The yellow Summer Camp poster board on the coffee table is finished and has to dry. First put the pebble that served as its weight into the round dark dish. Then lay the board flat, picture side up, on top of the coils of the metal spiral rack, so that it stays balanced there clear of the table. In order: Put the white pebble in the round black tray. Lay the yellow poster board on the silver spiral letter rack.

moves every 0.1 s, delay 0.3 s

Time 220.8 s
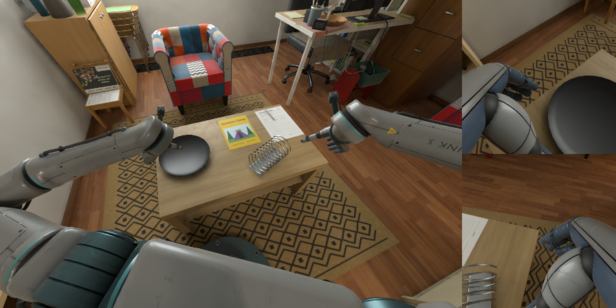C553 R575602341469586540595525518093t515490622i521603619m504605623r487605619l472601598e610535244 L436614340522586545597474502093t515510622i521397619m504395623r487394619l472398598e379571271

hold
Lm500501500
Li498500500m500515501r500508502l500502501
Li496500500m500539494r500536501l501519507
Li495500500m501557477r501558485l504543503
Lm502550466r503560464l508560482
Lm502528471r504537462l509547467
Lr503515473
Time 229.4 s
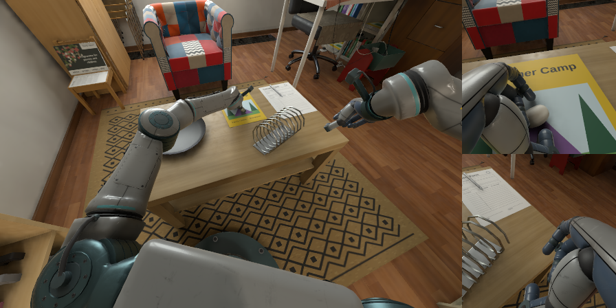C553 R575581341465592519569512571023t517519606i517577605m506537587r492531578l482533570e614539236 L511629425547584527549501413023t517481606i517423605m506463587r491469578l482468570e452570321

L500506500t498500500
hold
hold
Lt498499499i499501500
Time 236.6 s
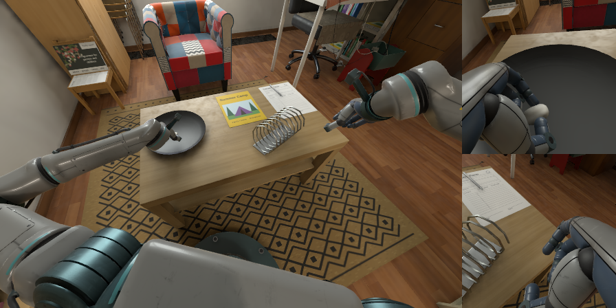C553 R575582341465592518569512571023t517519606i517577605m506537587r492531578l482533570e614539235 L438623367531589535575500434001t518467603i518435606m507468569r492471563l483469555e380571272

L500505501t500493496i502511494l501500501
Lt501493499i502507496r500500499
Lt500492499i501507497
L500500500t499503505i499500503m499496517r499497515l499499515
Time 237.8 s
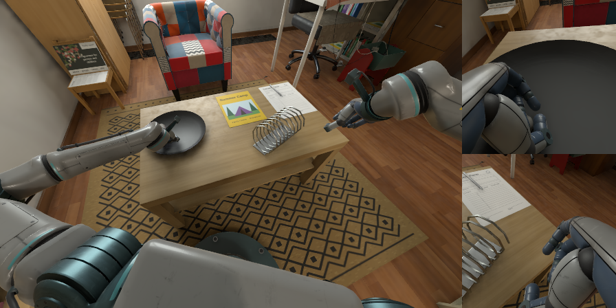C553 R575582341465592518569512571023t517519606i517577605m506537587r492531578l482533570e614539235 L435629370531588535575500434007t517470604i518432605m506464587r491468578l482468570e380569274

Li500499500
hold
hold
L502492501t499507505i499493507
L504483501t499512513i499488515
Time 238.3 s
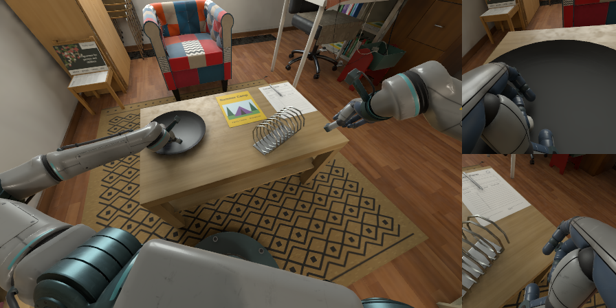C553 R575582341465592518569512571023t517519606i517577605m506537587r492531578l482533570e614539235 L435629370531588535575500434023t517481606i516423605m506464587r491468578l482468570e380569274

L508473502t500511512i499489514
L511467503500501500500t500506508
L517467506500504500500t499502502
L524471508499507500500t499502502
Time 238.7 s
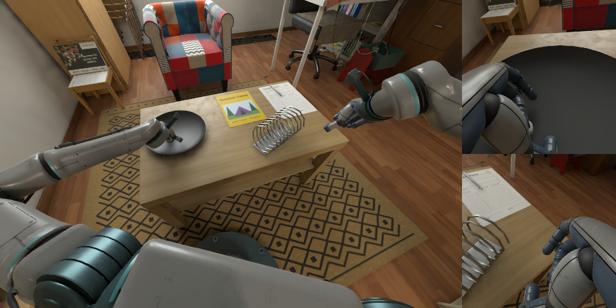C553 R575582341465592518569512571023t517519606i517577605m506537587r492531578l482533570e614539235 L437622371531588535575500434039t516492618i515412619m506464587r491468578l482468570e381567275

L534479511499511500500
L540488513499515500500
L545494515499517500500
L546497515498517500500
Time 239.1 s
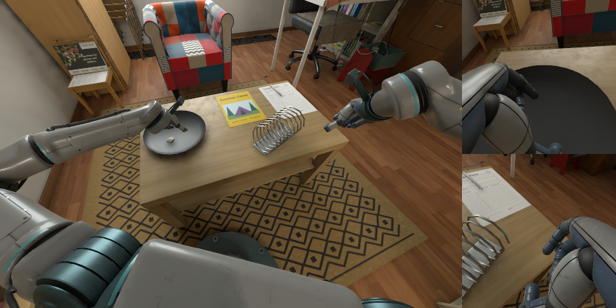C553 R575582341466592518569512571023t517519606i517577605m506537587r492531578l482533570e614539235 L447610374534588531568500426043t515495621i515410621m506464587r491468578l482468570e385557281

L547499516498518499500
L546499516499518499500
L546499516499519499500
L546499516499519499500
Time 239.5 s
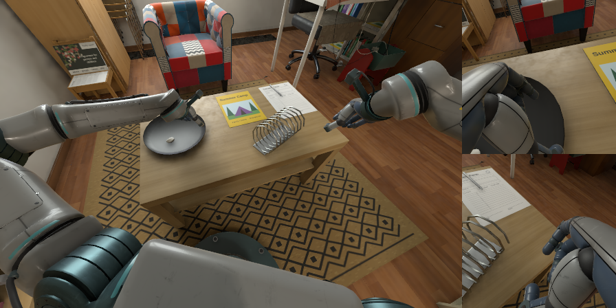C553 R575582341466592518569512571023t517519606i517577605m506537587r492531578l482533570e614539235 L468608380541589519547498412043t515495621i515410621m506464587r491468579l482468570e395547292

L547499516499518499500
L547499516499518499500e530504524
L546499516500518500500e530508523
L547500516500518500500
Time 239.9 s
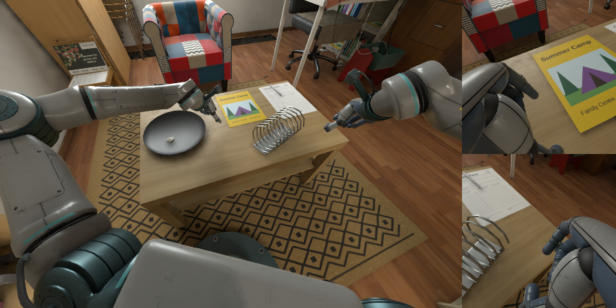C553 R575582341466592518569512571023t517519606i517577605m506537587r492531578l482533570e614539235 L488607386545589505521495402043t515495621i515410621m506464587r491468579l482468570e408544303

L547500516499517499500
L547501516499517499500
L547504516499517499500
L545509514500515499500
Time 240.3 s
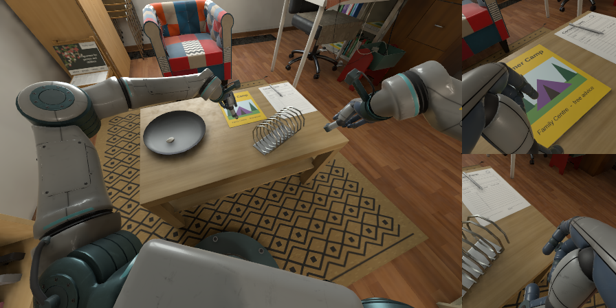C553 R575582341466592518569512571023t517519606i517577605m506537587r492531578l482533570e614539235 L506607391544589494498494400043t515495621i515410621m506464587r491468579l482468570e419547310

L539513512500511499500
L532515510500508500500
L524512507500506500500
L516509505501504500500
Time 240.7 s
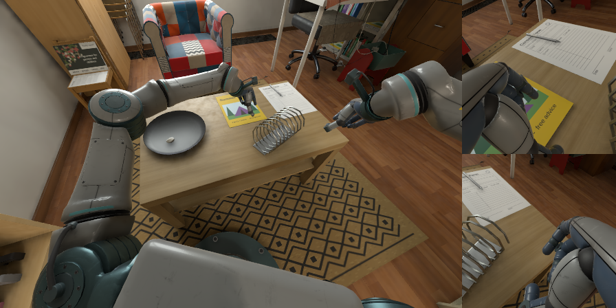C553 R575582341466592518569512571023t517519606i517577605m506537587r492531578l482533570e614539235 L526609397542589482474492404043t515495621i515410621m506464587r491468579l482468570e437556319

L508505503
hold
hold
hold
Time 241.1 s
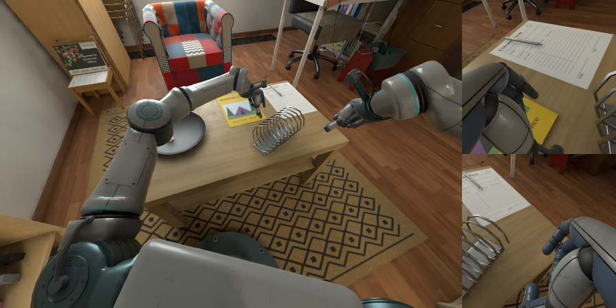C553 R575582341466592518569512571023t517519606i517577605m506537587r492531578l482533570e614539235 L536614399540589478466492406043t515495621i515410621m506464587r491468579l482468570e452564321

L503503500
L509508499
L513514497499500499500
L513519497
L510520498
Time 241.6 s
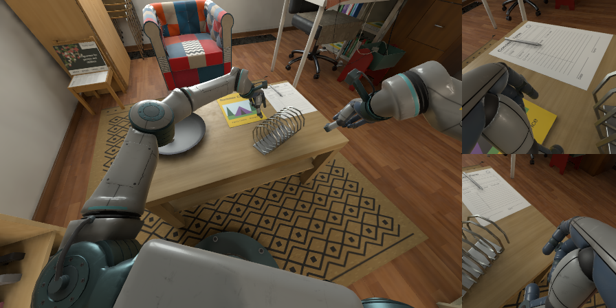C553 R575582341465592518569512571023t517519606i517577605m506537587r492531578l482533570e614539235 L537615399540589479467493406043t515495621i515410621m506464587r491468579l482468570e453565321

L505519499
L501514500
L500510500
L500506500
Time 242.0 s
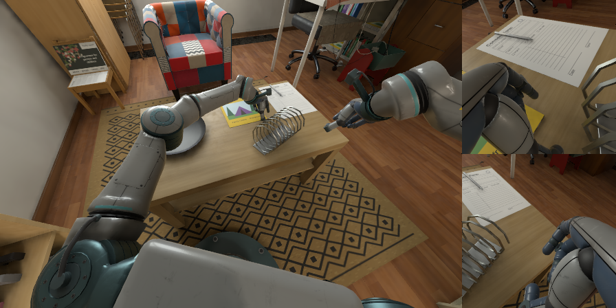C553 R575582341465592518569512571023t517519606i517577605m506537587r492531578l482533570e614539235 L542622398541588478467492406043t515495621i515410621m506464587r491468579l482468570e457568321

L500504500
hold
hold
hold
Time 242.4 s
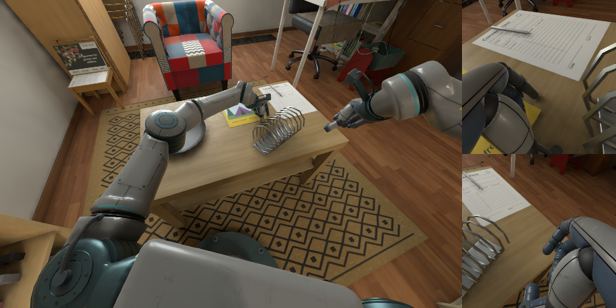C553 R575582341465592518569512571023t517519606i517577605m506537587r492531578l482533570e614539235 L542626398541588478467493406043t515495621i515411621m506464587r491468579l482468570e457571321

L498503498
L494503497i499498500
L488503495
L482502493
L479502491i498502500
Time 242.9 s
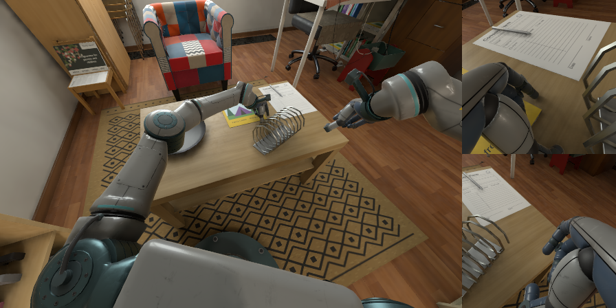C553 R575582341465592518569512571023t517519606i517577605m506537587r492531578l482533570e614539235 L541626398541588479467493406044t515495621i516409621m506464587r491468579l482468570e455570321

L477502490i498503500
L475502490i499504500
L474502489i499504500
L474502489i499504500
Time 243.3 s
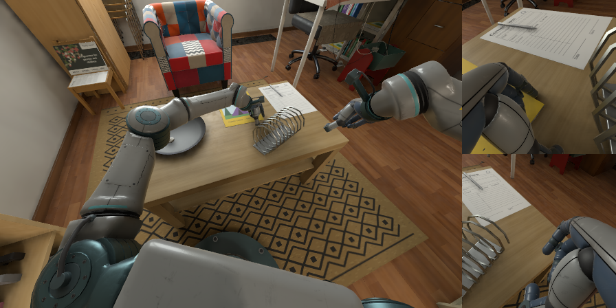C553 R575582341465592518569512571023t517519606i517577605m506537587r492531578l482533570e614539235 L533626395541589479467493406045t515495621i515407621m506464587r491468579l482468570e444567321

L474502489t499500500
L475502489
L475502489i499503501
L477502490
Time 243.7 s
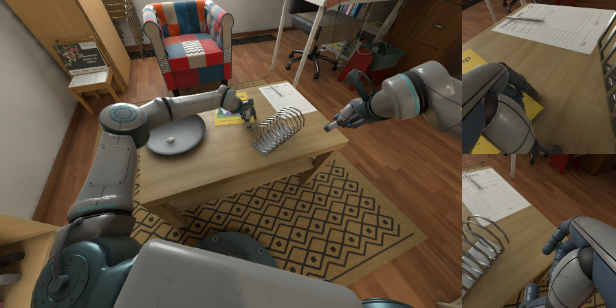C553 R575582341465592518569512571023t517519606i517577605m506537587r492531578l482533570e614539235 L523626390542589479467493406043t515495621i515410621m506464587r491468579l482468570e432565319

L481502492
L487503494t501500499
L494503497
hold
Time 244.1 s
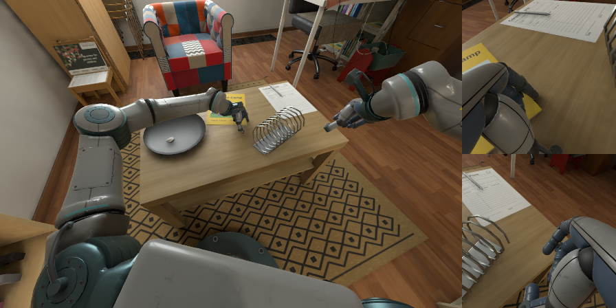C553 R575582341465592518569512571023t517519606i517577605m506537587r492531578l482533570e614539235 L513626387542588479467493406043t514495621i515410622m506464587r491468579l482468570e423563316

Li498502500
hold
L497503498
L494503497
L491503496i499503499
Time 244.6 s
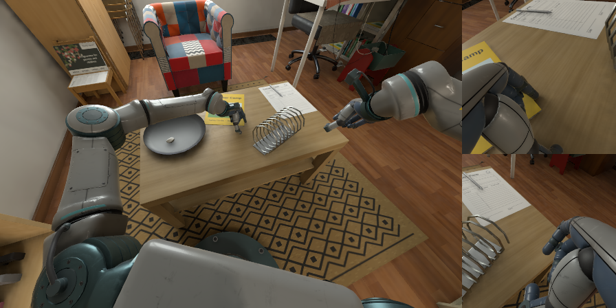C553 R575582341465592518569512571023t517519606i517577605m506537587r492531578l482533570e614539235 L512626386541589479466493406043t515495620i515410622m506464587r491468579l482468570e421563316

L490502496
L492498496
L497491498i499502500
L498482502499498500500
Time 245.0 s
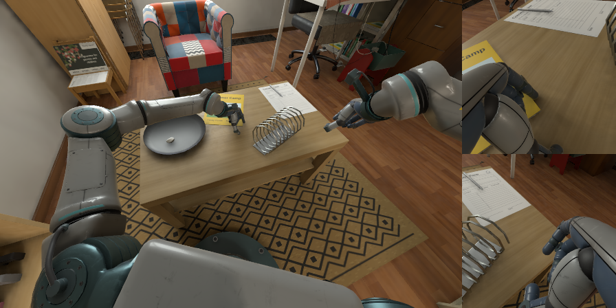C553 R575582341465592518569512571023t517519606i517577605m506537587r492531578l482533570e614539235 L509626385541589479466493406043t515495620i515411621m506464587r491468579l482468570e419563314

L495474507499495500500i501498501
L487477514500491499500
L477488521500487498500
L471497526500484497500
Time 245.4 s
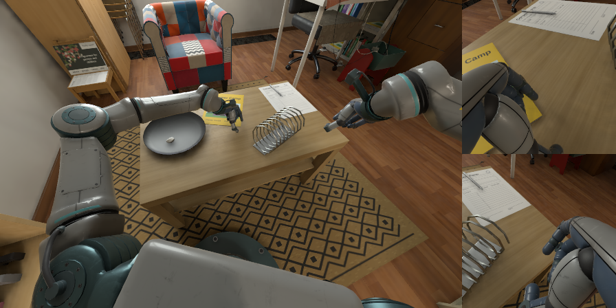C553 R575582341465592518569512571023t517519606i517577605m506537587r492531578l482533570e614539235 L508621385542588479469492405042t515495620i514412621m506464587r491468579l482468570e417561314

L469500527500482497500
L469500527500481497500
L470500527500482497500
L470500527500482497500
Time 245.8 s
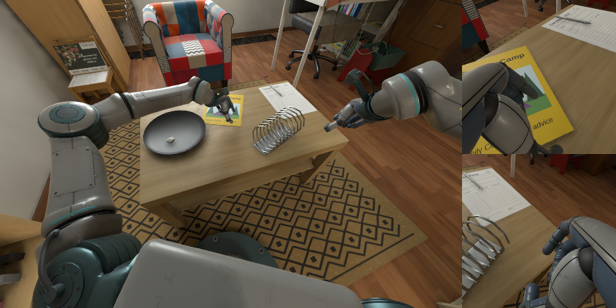C553 R575582341465592518569512571023t517519606i517577605m506537587r492531578l482533570e614539235 L496616396549586489492493401043t515495620i515410622m506464587r491468579l482468570e414558311

L470500527500482497500
L470500527500482497500
L470501527500482498500
L471503526500483498500
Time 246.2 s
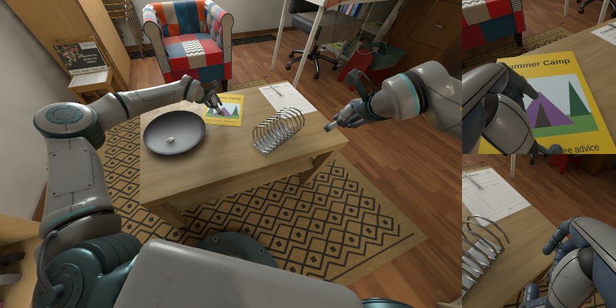C553 R575582341465592518569512571023t517519606i517577605m506537587r492531578l482533570e614539235 L483616408555584503518492402043t515495620i515410622m506464587r491468579l482468570e414558311

L472506526500485498500
L476508522500488498500
L484508516500492499500
L491506509500496500500
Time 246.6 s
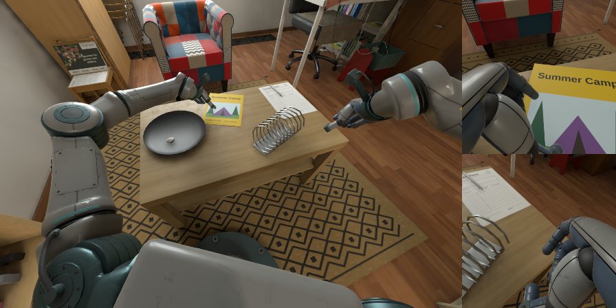C553 R575582341465592518569512571023t517519606i517577605m506537587r492531578l482533570e614539235 L471617420556582516542490410043t515495620i515410622m506464587r491468579l482468570e416560313

L497503504
hold
hold
hold
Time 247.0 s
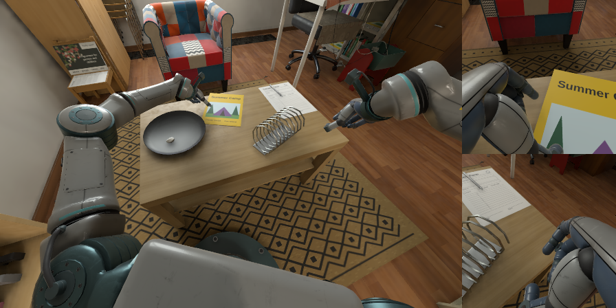C553 R575582341466592518569512571023t517519606i517577605m506537587r492531578l482533570e614539235 L466619425555581520548489413043t515495620i515410622m506464587r491468579l482468570e419562314

L500504500
L500511500501500500500
L501516501501500499500
L501514501501500499500
L501508500
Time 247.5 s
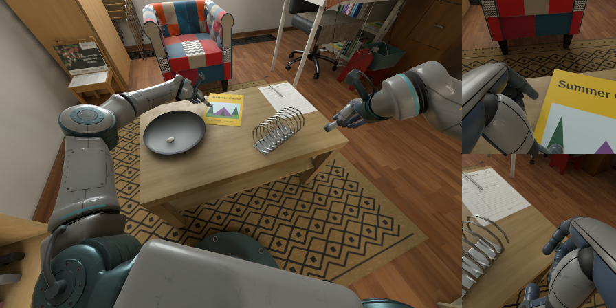C553 R575582341465592518569512571023t517519606i517577605m506537587r492531578l482533570e614539235 L466621425555581521548489413043t515495620i515410622m506464587r491468579l482468570e419562314

L500502500
L501500501
L505500502
L509501504
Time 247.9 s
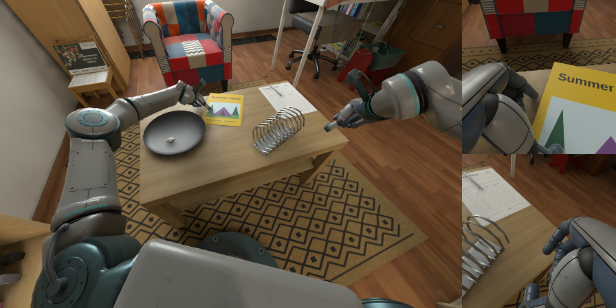C553 R575582341465592518569512571023t517519606i517577605m506537587r492531578l482533570e614539235 L466626425556580521548490413043t515495620i515410622m506464587r491468579l482468570e419565315

L513501506
L517502507
L519503508
L518503508
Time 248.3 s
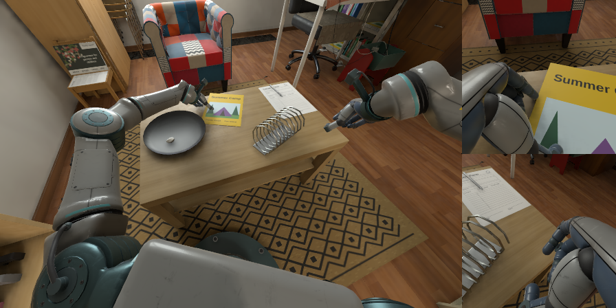C553 R575582341465592518569512571023t517519606i517577605m506537587r492531578l482533570e614539235 L470626427556580522548490413043t515495620i515410622m506464587r491468579l482468570e423566316

L518503508
L516503506i500500499
L513503505i500501499
L507503503
